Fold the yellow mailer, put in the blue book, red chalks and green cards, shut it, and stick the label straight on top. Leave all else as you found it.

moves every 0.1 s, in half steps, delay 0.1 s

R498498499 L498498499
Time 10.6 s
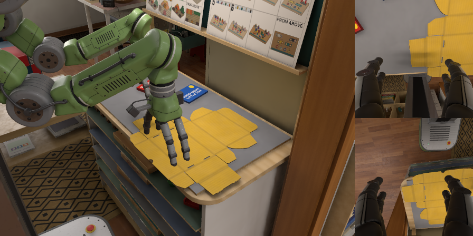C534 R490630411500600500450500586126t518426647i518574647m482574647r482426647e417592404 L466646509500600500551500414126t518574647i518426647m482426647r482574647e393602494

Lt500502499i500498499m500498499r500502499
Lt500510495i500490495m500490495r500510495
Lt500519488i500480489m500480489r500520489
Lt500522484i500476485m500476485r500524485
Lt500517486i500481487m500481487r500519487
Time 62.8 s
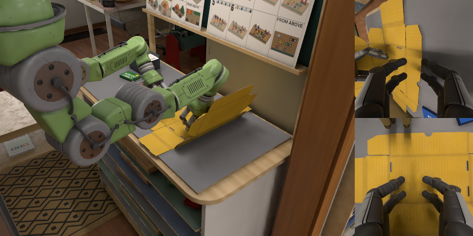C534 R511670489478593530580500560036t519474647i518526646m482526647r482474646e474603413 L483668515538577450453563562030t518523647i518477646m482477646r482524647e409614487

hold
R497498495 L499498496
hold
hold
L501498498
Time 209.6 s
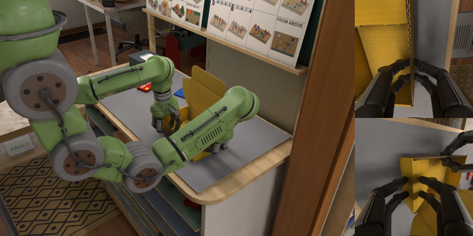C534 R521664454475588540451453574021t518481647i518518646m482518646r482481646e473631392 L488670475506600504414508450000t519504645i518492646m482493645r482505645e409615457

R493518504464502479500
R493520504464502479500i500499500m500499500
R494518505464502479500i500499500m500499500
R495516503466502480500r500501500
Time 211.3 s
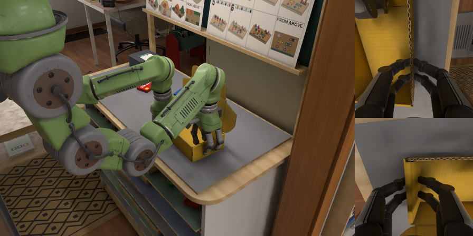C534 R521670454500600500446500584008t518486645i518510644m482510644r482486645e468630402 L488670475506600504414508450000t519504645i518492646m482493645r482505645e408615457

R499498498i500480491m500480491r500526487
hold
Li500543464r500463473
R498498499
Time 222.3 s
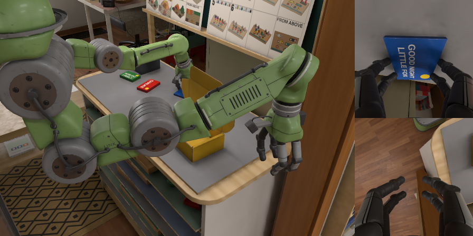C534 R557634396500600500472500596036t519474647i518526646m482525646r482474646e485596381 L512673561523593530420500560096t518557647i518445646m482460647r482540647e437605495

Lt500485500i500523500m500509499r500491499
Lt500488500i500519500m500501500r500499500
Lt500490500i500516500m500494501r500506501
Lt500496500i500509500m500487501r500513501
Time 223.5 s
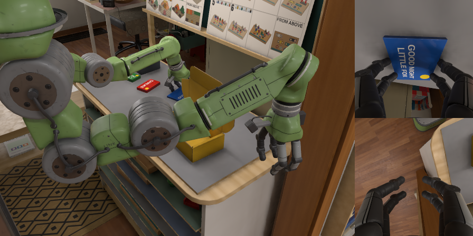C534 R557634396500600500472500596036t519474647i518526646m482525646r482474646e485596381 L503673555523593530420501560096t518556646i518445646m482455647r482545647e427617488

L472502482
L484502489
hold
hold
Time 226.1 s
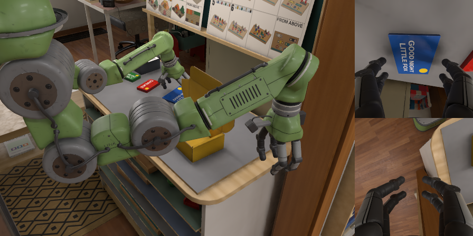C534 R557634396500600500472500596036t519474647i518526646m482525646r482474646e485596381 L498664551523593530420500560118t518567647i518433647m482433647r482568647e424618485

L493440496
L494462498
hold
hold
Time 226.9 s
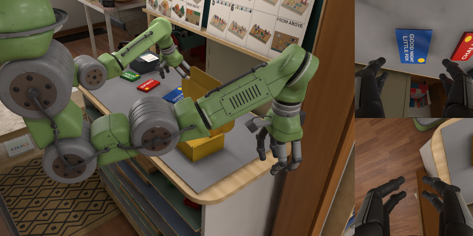C534 R557634396500600500473500596036t519474647i518526646m482525646r482474646e485596381 L497654551522593530420500560120t518568647i518432647m482433647r482568647e424615486

L483498510500496500500 B500503491
L478498512500494500500 B499503488
L471498514500494500500 B499504485
L466498517500492500500 B499506483
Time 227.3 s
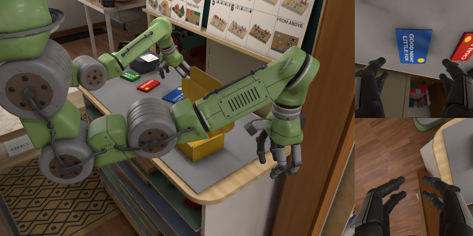C534 R556634391500600500476500597036t519474647i518526646m482525646r482474646e483596379 L497654551522593530420500560120t518568647i518432647m482433647r482568647e424616486

L463498520500492500500 B500507480
L462500522500492500500 B500507478
L460500524500490500500 B500507477
L460500522500490500500 B499507477
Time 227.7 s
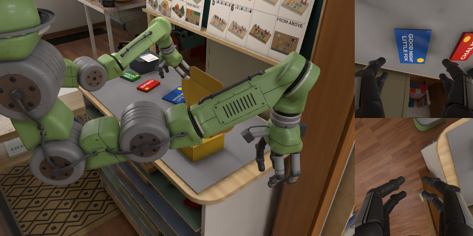C534 R553634384500600500482500598036t519474647i518526646m482525646r482474646e480596376 L497654551522593530420500560120t518568647i518432647m482433647r482568647e424617487

L458498521500490500500 B499507478
L459498519500492500500 B499507479
L463498519500492500500 B499506480
L468500518500492500500 B499505481
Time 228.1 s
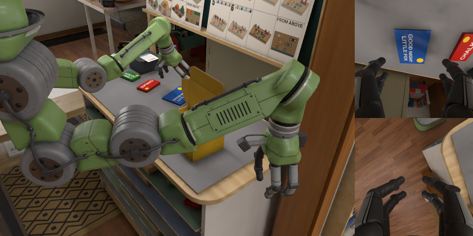C534 R550634376500600500488500599036t519474647i518526646m482525646r482474646e476596373 L496654551523593530420501560120t518568647i518432647m482433647r482568647e423619488

L473500515500494500500 B500505484
L478498512500494500500 B500504487
L485498510 B500503491
L490498505 B500502494
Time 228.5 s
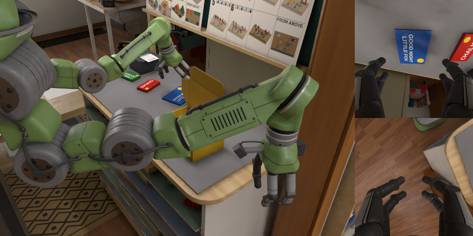C534 R548634371500600500492500600036t519474647i518526646m482525646r482474646e474596371 L497654551523593529420501559120t518568647i518432647m482433647r482568647e423619488

hold
hold
L498500499
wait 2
L498498499499504502500t500501500m500499500r500501500
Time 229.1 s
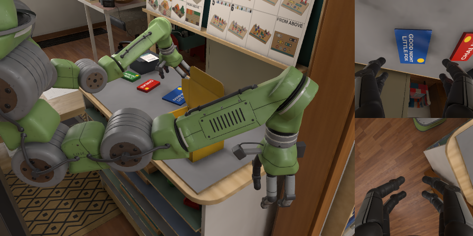C534 R548634370500600500492500600036t519474647i518526646m482525646r482474646e474596371 L497654551523593529420501560120t518568647i518432647m482433647r482568647e423619489

L500498500502522509500t500506500i500494500m500493500r500506500
L499500502501542517500t500512496i500488496m500488496r500512496
L501500502502552523500t500511495i500489495m500489495r500511495
L501500502500554523500i500493496r500507496
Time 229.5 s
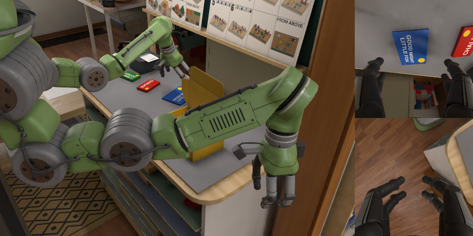C534 R548634370500600500492500600036t519474647i518526646m482525646r482474646e474596371 L497654551520595526434494575126t518577645i518424645m482424645r482576645e426617491

L502498501500556521500m500496498
L500498500498556520500t500501500r500501500
L500498500496556520500
L499500502497556518500
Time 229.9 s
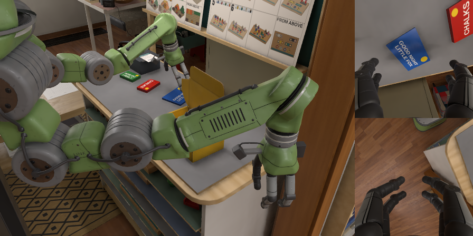C534 R548634371500600500492500600036t519474647i518526646m482525646r482474646e474596371 L497655551514597518470487595126t518582642i518419642m482418642r482581642e430613495

L501500502496556515500
L502500501496556515500
L502498501494556513500
L500498500494556513500
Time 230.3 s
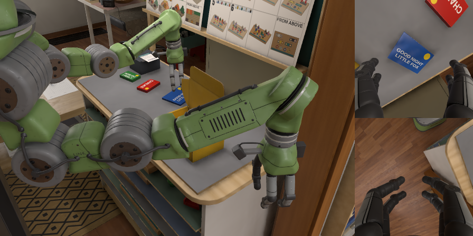C534 R548634371500600500492500600036t519474647i518526646m482525646r482474646e474596371 L498655551508599510512489599126t518582642i518419642m482418642r482581642e434609499

L499500502492556512500
L499500502493556510500
L499498502493546508500
L500498500494532505500
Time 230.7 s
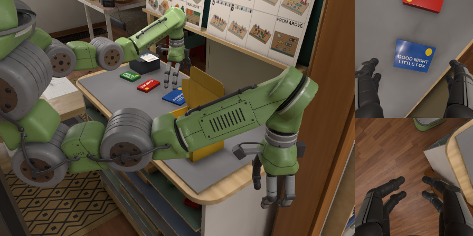C534 R548634371500600500492500600036t519474647i518526646m482525646r482474646e474596371 L498655552502600502551497586126t518582642i518419642m482418642r482581642e438604503

L499498498498516501500
L499498498500506500500
hold
L498498499
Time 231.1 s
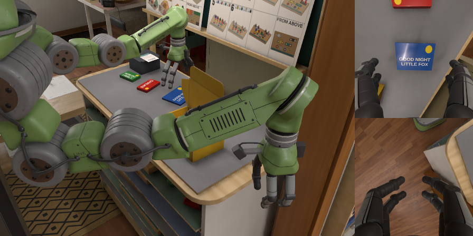C534 R548634371500600500492500600036t519474647i518526646m482525646r482474646e474596371 L499655552500600500560500580126t518582642i518419642m482418642r482581642e439603503

hold
L498512499
L498524499
L498540501
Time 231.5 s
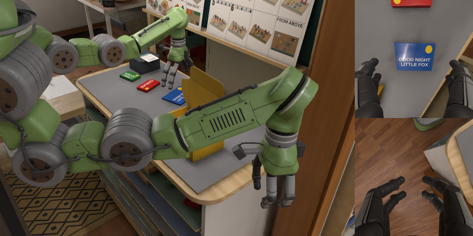C534 R548634370500600500492500600036t519474647i518526646m482525646r482474646e474596371 L499658552500600500560500580126t518582642i518419642m482418642r482581642e438604503

L499550502
L499554502500500500500
L500550500
L498544499
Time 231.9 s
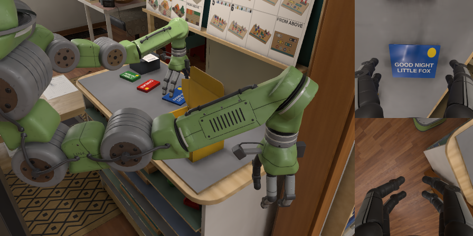C534 R548634371500600500492500600036t519474647i518526646m482525646r482474646e474596371 L499669552500600500560500580126t518582642i518419642m482418642r482581642e439607504

L497540497
L496530499
L498522499
L498510499
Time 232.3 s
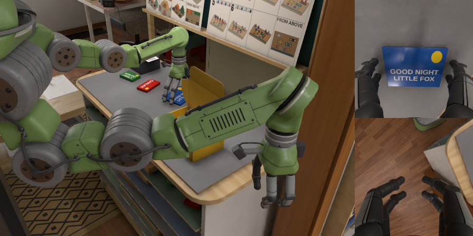C534 R548634371500600500492500600036t519474647i518526646m482525646r482474646e474596371 L499676552500600500560500580126t518582642i518419642m482418642r482581642e439608504

hold
hold
hold
Lt500493504i500504503m500506503r500495503
Lt500487504i500509504m500511504r500489504
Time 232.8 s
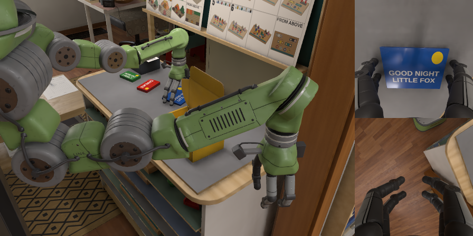C534 R548634371500600500492500600036t519474647i518526646m482525646r482474646e474596371 L499676552500600500560500580126t518581643i518419643m482419643r482581643e439609504

Lt500487504i500511504m500512504r500488504
Lt500491502i500512503r500490503
Lm500509502r500492501
Li500508502m500508502r500498501
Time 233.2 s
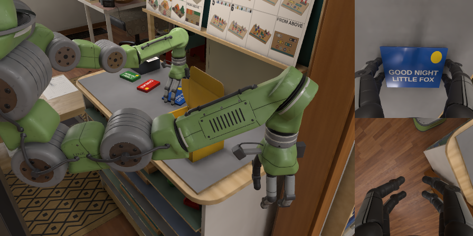C534 R548634370500600500492500600036t519474647i518526646m482525646r482474646e474596371 L499676552500600500560500580126t518572646i518427645m482428645r482571646e439608503

Lt500498501i500505502m500505502r500497501
Lt500499501i500515504m500514504r500487504
Lt500492503i500525505m500524505r500475505
Lt500486504i500532505m500532505r500468505
Li500530505m500530505
hold
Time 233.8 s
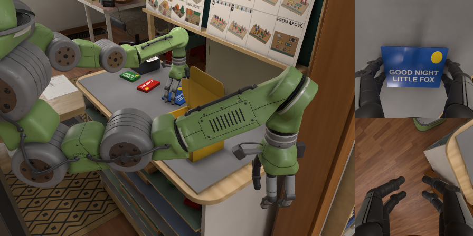C534 R548634370500600500492500600036t519474647i518526646m482525646r482474646e474596371 L499675552500600500560500580125t518571647i518430646m482430646r482571646e439608504

hold
Lr500469505
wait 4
L498500499
L498490499
L496472499
L498452499
L498440499
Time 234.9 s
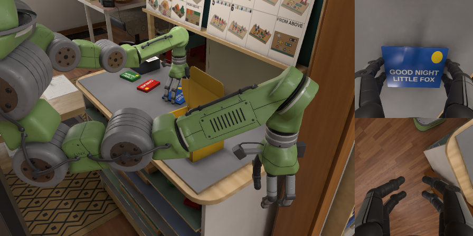C534 R548634371500600500492500600036t519474647i518526646m482525646r482474646e474596371 L499672552500600500560500580125t518572647i518431646m482431646r482571646e438608503

L496438499t500486504i500527505m500527505
L496450499
hold
L498494499
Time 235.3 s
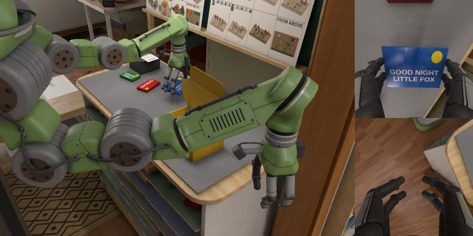C534 R548634370500600500492500600036t519474647i518526646m482525646r482474646e474596371 L499661552500600500560499580125t518572647i518431647m482431647r482571646e438605503

hold
hold
L497476497
L495452496500498500500
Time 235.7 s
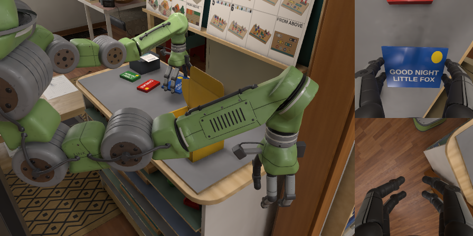C534 R548634371500600500492500600036t519474647i518526646m482525646r482474646e474596371 L499661552500600500560500580125t518572647i518431647m482431647r482571646e439604504

L485446485500484500500e495496494
L472456473500470500500
L466472467500464500500
L464486467498462501500
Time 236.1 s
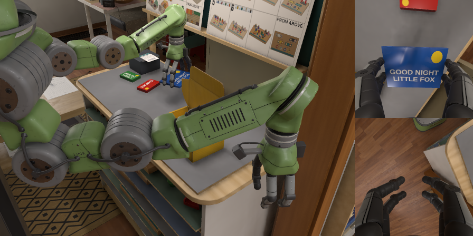C534 R548634371500600500492500600036t519474647i518526646m482525646r482474646e474596371 L495651549501600501548499588125t518572647i518431647m482431647r482571646e435605500

L464496467498460501500
L464500467498458501500i500526504r500467505
L464502467498460501500
L464500467498460501500
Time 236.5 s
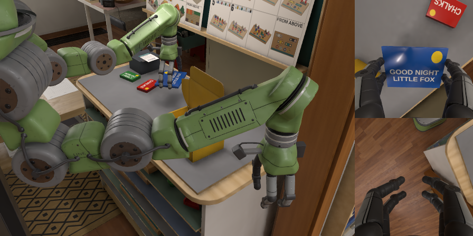C534 R548634371500600500492500600036t519474647i518526646m482525646r482474646e474596371 L488651542500600500521500598125t518572647i518431647m482431647r482571646e428608494

L464500467499460502500
L464500467500460500500
L464502467498460499500
L466502467498460501500
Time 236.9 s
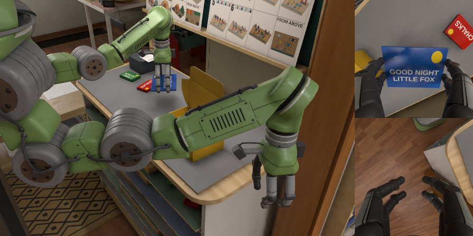C534 R548634370500600500492500600036t519474647i518526646m482525646r482474646e474596371 L482651535501600501493499600125t518572647i518431647m482431647r482571646e421609488

L466502465498460501500
L467502461499460502500
L474502455499460502500
L483502445498462501500
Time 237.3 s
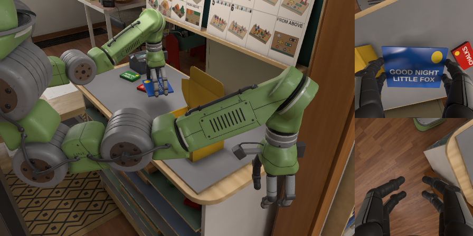C534 R548634371500600500492500600036t519474647i518526646m482525646r482474646e474596371 L475651527500600501465499594125t518572647i518431647m482431647r482571646e414609482

L508502428498468499500
L534504412498478499500
L553504405
L562502408
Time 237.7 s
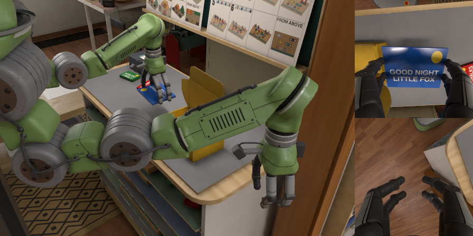C534 R548634370500600500492500600036t519474647i518526646m482525646r482474646e474596371 L479652511500600500447500585125t518572647i518431647m482431647r482571646e414608475

L565502411500500500500
L565502411
L566502409
L565504411i500525504m500526504r500466505
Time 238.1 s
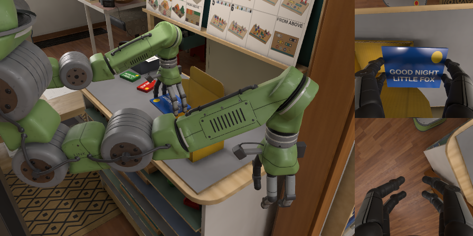C534 R548634370500600500492500600036t519474647i518526646m482525646r482474646e474596371 L494653493499600501446499584125t518572647i518431647m482431647r482571646e422606470

L562518416
L555532426
L534544454
L513550483499500498500
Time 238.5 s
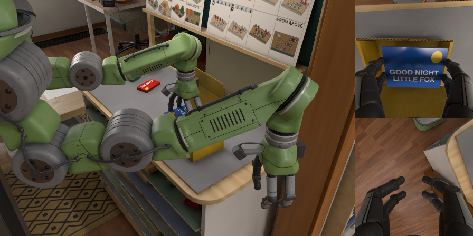C534 R548634370500600500492500600036t519474647i518526646m482525646r482474646e474596371 L507658476499600501446499584125t518571647i518431647m482431647r482571646e431606466

L498552499
L494546505
L497544503
L498542501
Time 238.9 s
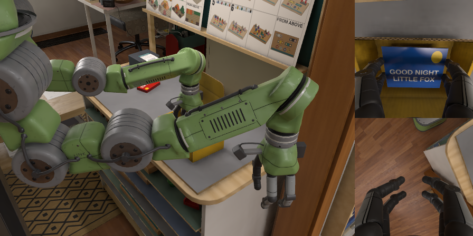C534 R548634370500600500492500600036t519474647i518526646m482525646r482474646e474596371 L507668476500600500446500584125t518572647i518431647m482431647r482571646e431610466

L498534501
L498524501
L498512501
hold
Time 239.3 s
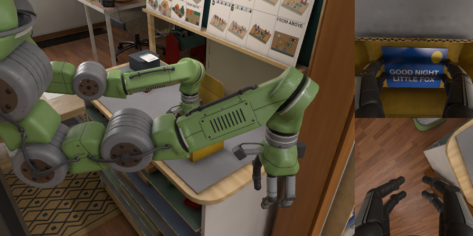C534 R548634370500600500492500600036t519474647i518526646m482525646r482474646e474596371 L508674476500600500446500584125t518572647i518431647m482431647r482571646e431613466

hold
Lr500465505
L498498501
hold
hold
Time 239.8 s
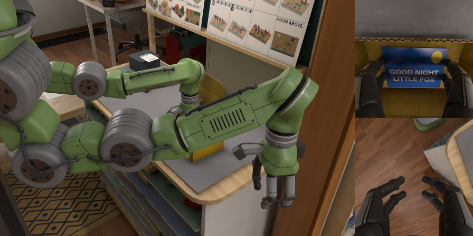C534 R548634370500600500492500600036t519474647i518526646m482525646r482474646e474596371 L508674476500600500446500584125t518571647i518431647m482431647r482571646e431612466

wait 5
Li500523504m500524504r500466505
Lt500494502i500511503m500511503r500484504
Lt500501500i500500501m500500501r500501500
Li500499500m500499500
Lt500502500i500499500m500499500r500502500
Lt500502500i500499500m500499500r500502500
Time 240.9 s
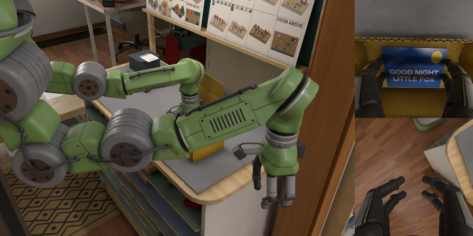C534 R548634370500600500492500600036t519474647i518526646m482525646r482474646e474596371 L508674476500600500446500584126t518573647i518429646m482428646r482573646e431613466

Lt500503499i500497500m500497500r500503500
Lt500506497i500493498m500493498r500505498
Lt500505497
Lt500502499m500497498
